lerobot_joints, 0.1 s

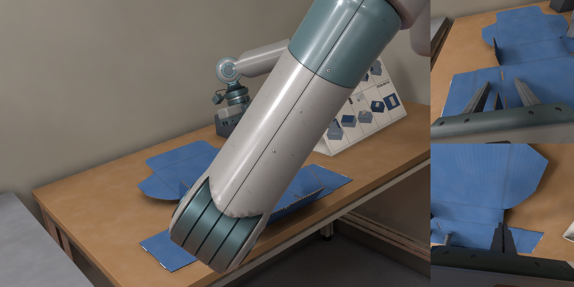R joints 51 20 -67 62 71 -91 55, 590 -146 837, -34 10 -94, -31 -95 1, 2. L joints 25 36 -76 104 -8 -53 68, 549 117 800, 67 -22 -71, -31 -95 0, 70. Torso joints 896. Base. Camera -94 857 1402, 59 -71 -38, -79 -60 -10
{"right_j1.pos": 51.1, "right_j2.pos": 19.7, "right_j3.pos": -67.2, "right_j4.pos": 62.2, "right_j5.pos": 71.1, "right_j6.pos": -91.3, "right_j7.pos": 54.9, "right_grip.pos": 1, "left_j1.pos": 25.5, "left_j2.pos": 35.9, "left_j3.pos": -75.7, "left_j4.pos": 104.1, "left_j5.pos": -8.1, "left_j6.pos": -53.4, "left_j7.pos": 68.4, "left_grip.pos": 55, "t1.pos": 896.3, "forward.pos": 0.0, "left.pos": 0.0, "turn_left.pos": 0.0}

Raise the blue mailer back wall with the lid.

{"right_j1.pos": 49.3, "right_j2.pos": 25.1, "right_j3.pos": -70.7, "right_j4.pos": 79.8, "right_j5.pos": 62.4, "right_j6.pos": -86.8, "right_j7.pos": 67.9, "right_grip.pos": 0, "left_j1.pos": 18.9, "left_j2.pos": 36.5, "left_j3.pos": -72.2, "left_j4.pos": 103.9, "left_j5.pos": -23.8, "left_j6.pos": -48.3, "left_j7.pos": 75.0, "left_grip.pos": 52, "t1.pos": 896.9, "forward.pos": -0.1, "left.pos": 0.0, "turn_left.pos": 0.0}
